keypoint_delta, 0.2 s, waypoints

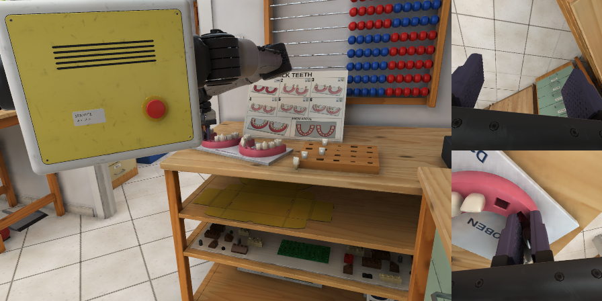R -107 362 1254, 0 100 0, -98 0 -21, 12. L -403 55 1046, 0 100 0, 93 0 36, 94. Base. Camera 1196, -2 32 95, 100 6 0

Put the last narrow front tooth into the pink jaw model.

R500500500511500503489500498
